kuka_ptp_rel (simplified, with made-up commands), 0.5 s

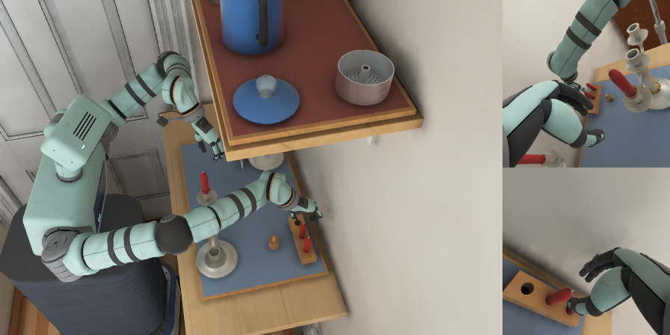R joints 122 34 -111 54 115 -62 69, 732 -89 144, 0 0 -100, 100 -7 0, 36, tips 13 15 104, 20 63 105, 6 64 105. L joints 117 58 -54 106 127 -101 73, 470 38 314, -1 0 -100, -78 63 1, 33, tips 12 -17 104, 20 -62 105, 5 -62 105. Torso joints 166. Base. Camera 566 -798 1273, 1 63 -78, 100 -5 -3

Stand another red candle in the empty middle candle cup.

R: PTP_REL {A1 -3.39, A2 -0.45, A3 -1.46, A4 2.50, A5 -5.44, A6 4.86, A7 3.25}
R: GRIP(35.7)
L: GRIP(32.9)
